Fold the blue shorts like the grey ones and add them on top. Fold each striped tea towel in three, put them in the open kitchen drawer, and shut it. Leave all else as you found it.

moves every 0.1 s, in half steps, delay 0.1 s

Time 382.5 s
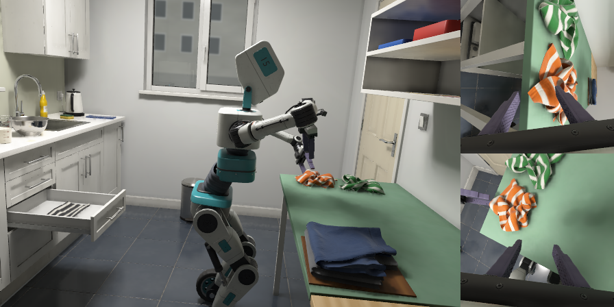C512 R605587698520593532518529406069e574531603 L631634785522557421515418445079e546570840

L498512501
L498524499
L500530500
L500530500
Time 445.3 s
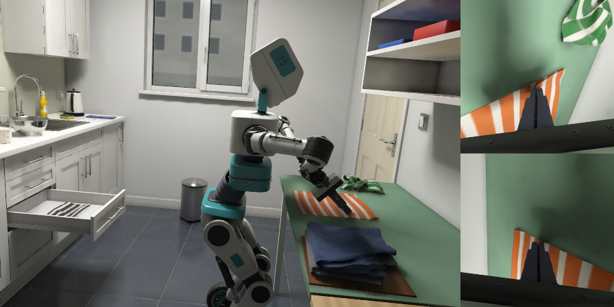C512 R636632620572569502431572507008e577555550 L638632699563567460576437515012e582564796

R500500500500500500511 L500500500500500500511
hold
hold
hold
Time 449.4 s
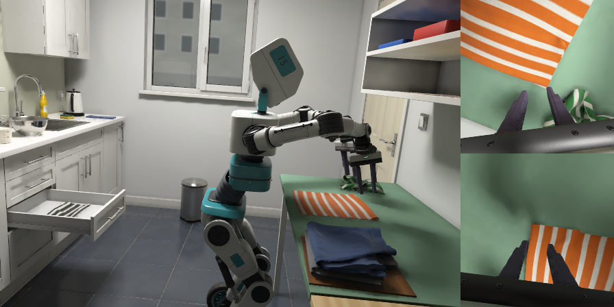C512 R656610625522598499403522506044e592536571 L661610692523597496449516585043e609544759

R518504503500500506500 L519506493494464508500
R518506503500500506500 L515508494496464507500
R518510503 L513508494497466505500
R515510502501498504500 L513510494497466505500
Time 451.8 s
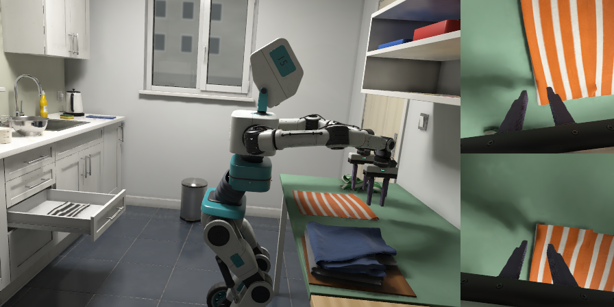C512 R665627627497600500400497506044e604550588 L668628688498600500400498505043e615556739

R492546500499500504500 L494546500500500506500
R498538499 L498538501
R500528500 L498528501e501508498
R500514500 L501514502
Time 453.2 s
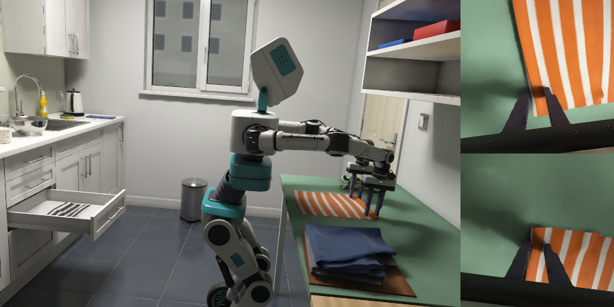C512 R663638627493600500400493506025e605555589 L666638688493600501400493505025e616560738

R496500501501500502495 L496500499499500502495
R496500501
R496500499499500502494 L496500501501500502494
R496502499 L496502499501500502500
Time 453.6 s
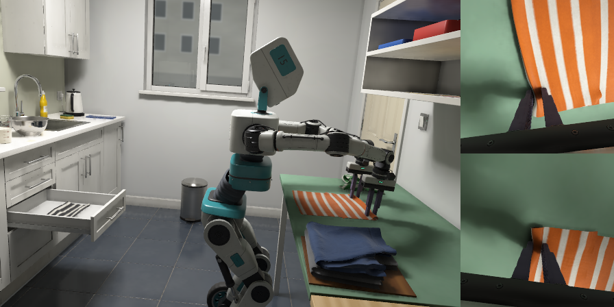C512 R662638627492600501400492506014e605555589 L665638688492600500400492505014e616560738

R496502501501500502495 L496502499501500502495
R496500501 L496500501
R496502499501500502494 L494502502501500502495
R494500500501500502494 L494502502
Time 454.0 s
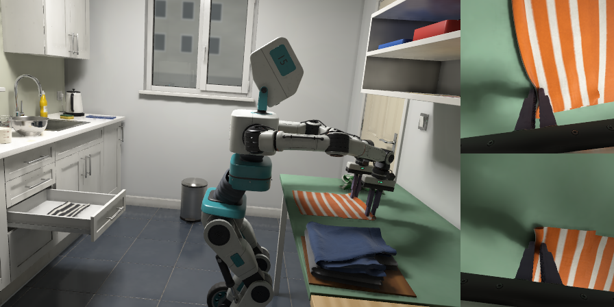C512 R662638627491600501401491506011e605555589 L665637688491600500401491505003e616560738

R494502500501500502494 L496504499501500502500
R498502501501500502494
R500502500499500502494
L498502501
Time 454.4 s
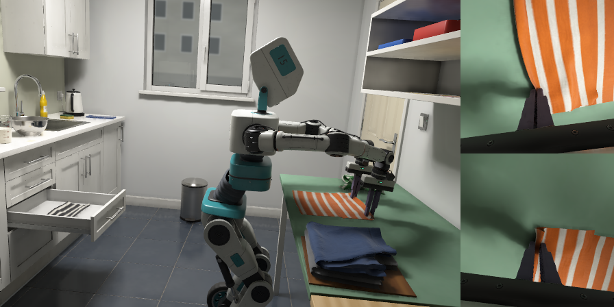C512 R661638627490599501401490506011e605555589 L664638688490600501401490505002e616561737

hold
hold
hold
R500500500
R500498500 L498500501
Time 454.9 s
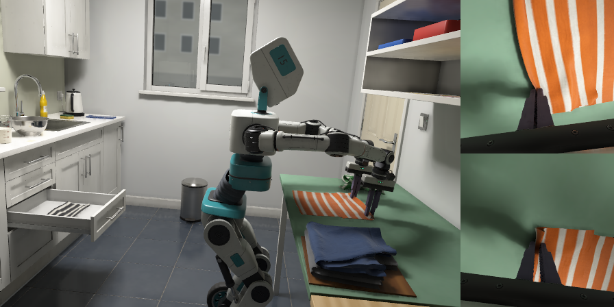C512 R661638627489599500401489506011e605555590 L664638688490600501401490505002e616561738

L498498501
R499500498 L500498500
hold
R502502499499500498500
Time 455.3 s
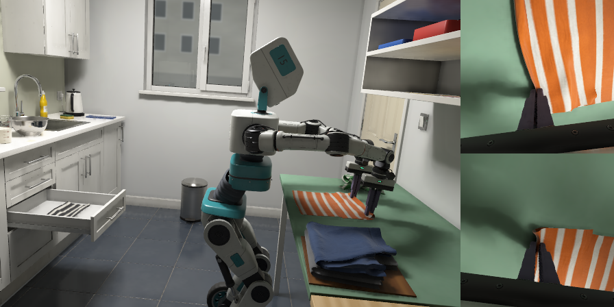C512 R660637627489599500401489506008e605555589 L664637688490599501401490505002e616560738

R502502499
hold
hold
R500490500501500498500 L500488500499500498500
R498478501500500494500 L498476501498500494500
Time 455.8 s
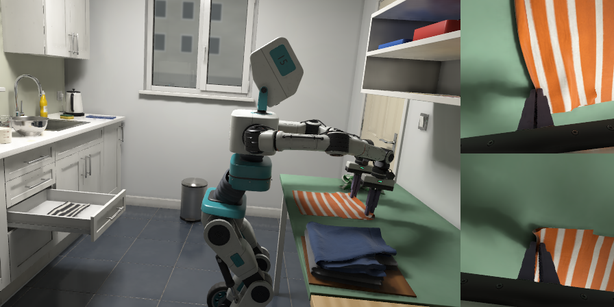C512 R661637627490599500401490506008e604554588 L664637688490600501401490505002e616560738

R494464502499500490500 L494462502499500490500
R492454502499500488500 L492454502499500488500
R490450501499500488500 L490452503499500488500e494464531
R485452500501500487500e477458471 L488452501501500487500e492462531
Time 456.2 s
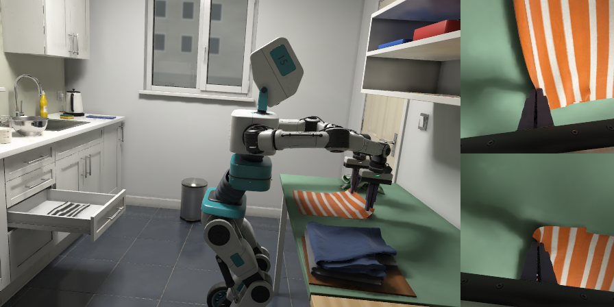C512 R659628628498600500400498506003e601547582 L662628688498600500400498506002e614554746

R485452500500500485500 L486452502501500487500e490468530
R485452500498500486500 L486454502499500488500e489470528
R488462501499500490500 L490462501499500490500
R492472500500500494500 L492472500500500492500
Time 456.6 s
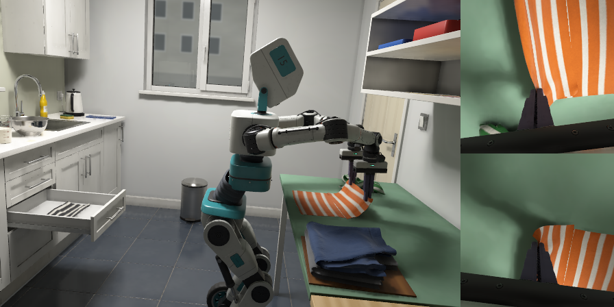C512 R656618628508600499401508505003e596539577 L660618688508600499400508506002e612547751

R496484501
L498496501
hold
hold
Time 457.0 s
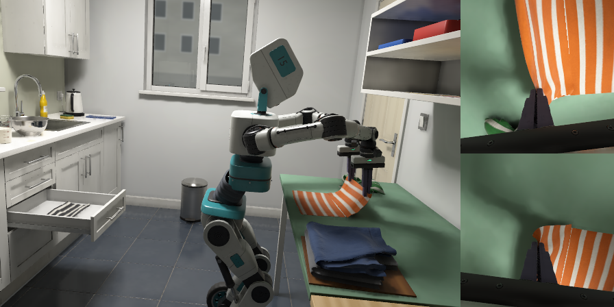C512 R655615628510599500401510505003e595538576 L659615688511599499401511505002e612546752

hold
R496486499499502496500 L496486501501500496500
R489472499500502492500 L490472501500500492500
R484454501501500487500 L484454503499500490500
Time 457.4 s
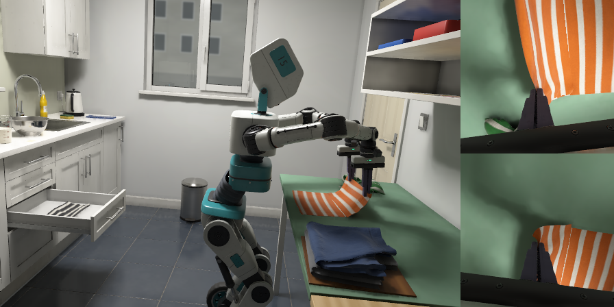C512 R655614628512599499401512506003e594536574 L658614688513599499401513505002e611544754

R480444502498500486500 L480444504499500488500
R478440502498500486500 L478440502500500485500
R478440502498500486500 L478442502500500485500e481462520
R478440502500500485500 L480442502500500485500
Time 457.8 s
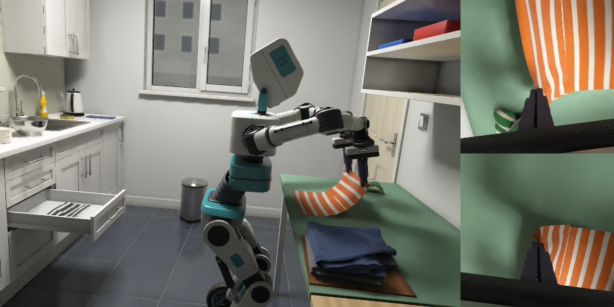C512 R650602628523597499403523506003e588530570 L654602689523597499403523505002e607537759

R478440502500500485500 L480440502500500485500
R480440502498500486500e469468488 L480440502500502485500
R480440502498500486500e470468490 L480438502498500486500
R480440502499500488500e472472489 L480438502499500488500
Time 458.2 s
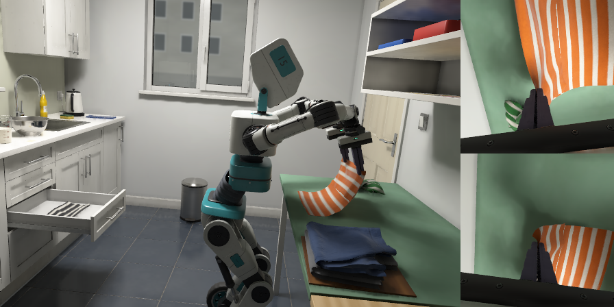C512 R646588629534594498406534506003e581523567 L649589689534594498406534506002e603530762

R482438501501500487500 L482438501501500487500
R482438501500500485500 L482440501500500485500
R480438502498500486500 L482440501500500485500
R482438501499500490500 L482438503499500488500
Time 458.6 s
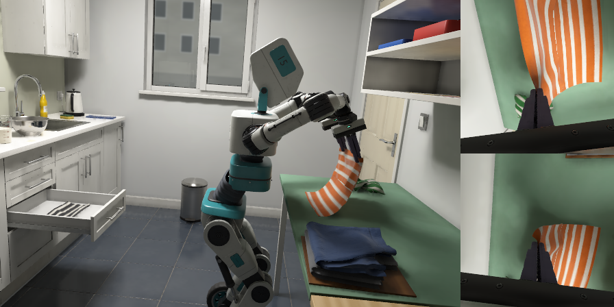C512 R641575629544590498410544505003e575518565 L645575689544590497410544505002e599524764

R485438500500502492500 L486436502500500492500e478470502
R487438499500502492500 L488438501500500492500e479468498
R487438499497500490500 L487438499500500492500
R490448501498500492500 L487448499500500492500
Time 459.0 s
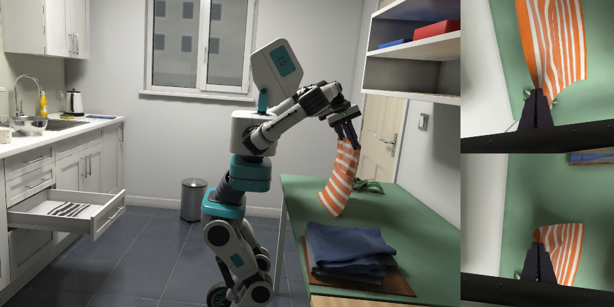C512 R638561629550587497414550506003e571514565 L642561690550587497414550505002e595518764

R492462500499500496500 L492462500500500494500
R496480499499500498500e488490501 L496480501
R500494500
hold
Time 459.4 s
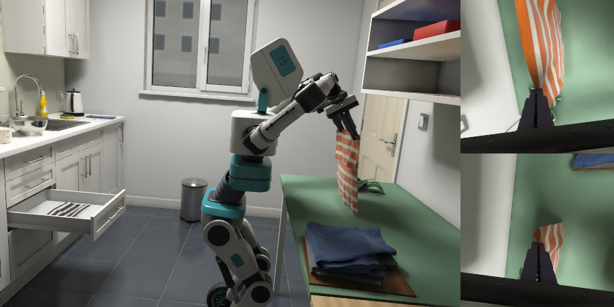C512 R636554629553585496415553505003e569512565 L640554690553585497415553505002e593516764

hold
hold
hold
hold
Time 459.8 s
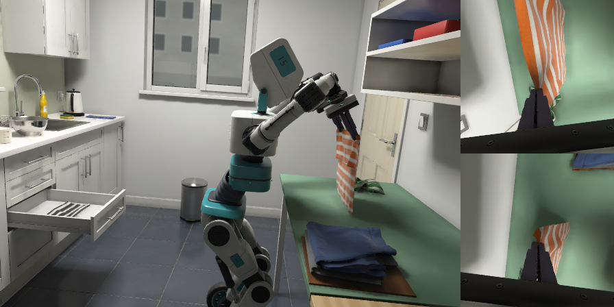C512 R637554629553585496415553505003e569512565 L640554690553585497415553505002e593516764

B492500500
B478500500
B463500500
B452500499
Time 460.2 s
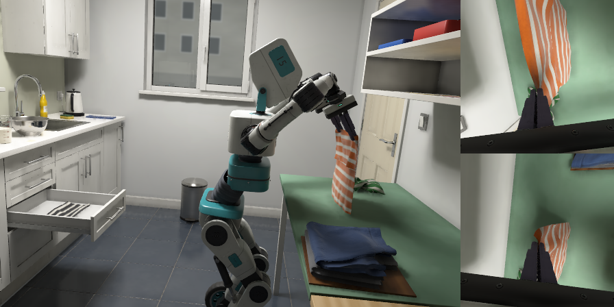C512 R631555629552585496415552505003e560512566 L635555690552585497415552505002e585516764

B447500499
L500500500 B450500499
B460500500
B475500500
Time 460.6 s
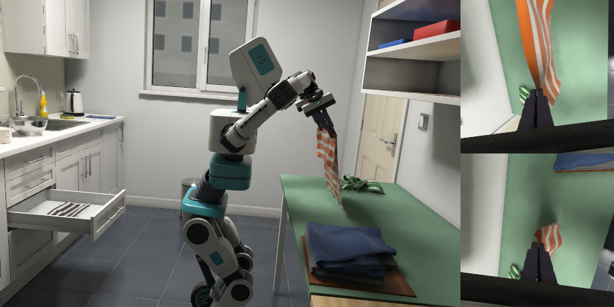C512 R608554631553585496415553505003e539512567 L612554691553585496416553505002e564516766

B490500500
B500500503
B502500507
B501500512
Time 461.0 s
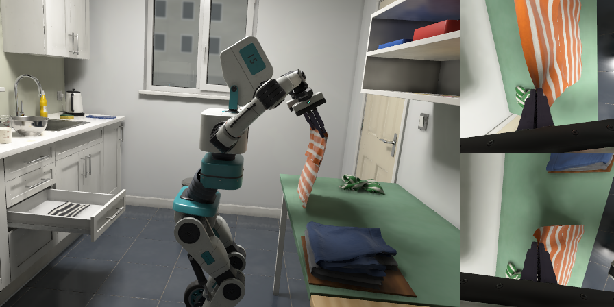C512 R605554632553585497415553505003e538512568 L608554692553585497415553505002e561516766

B500500518
B500500523
L501500502 B500500527
B500500532
